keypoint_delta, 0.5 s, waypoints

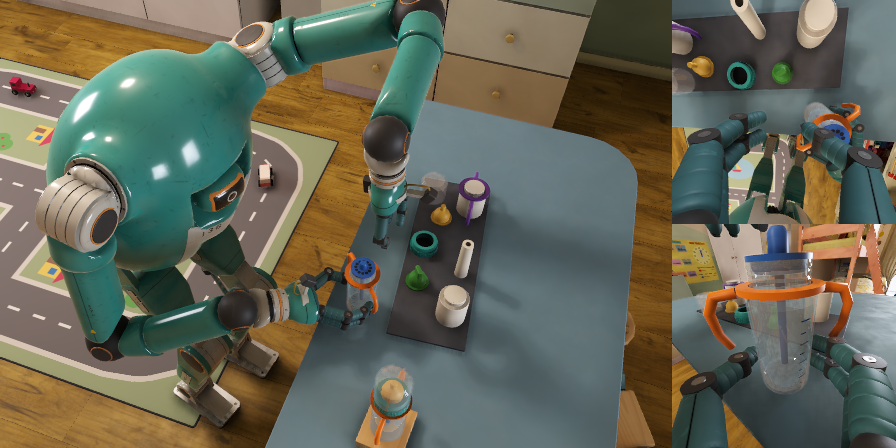R 47 1054 691, 93 22 29, 30 -1 -95, 53, tips 0 -35 146, 12 35 147, -12 34 147. L 102 930 749, 9 100 3, -34 6 -94, 38, tips 0 28 145, 12 -27 146, -12 -27 146. Base. Camera 1893, 0 77 63, 100 0 0

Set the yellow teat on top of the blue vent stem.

R500500500505500485496500514t500511498i500490498m500491499 L546529551547498513478496525t500502501i500498501m500498501 B500500500
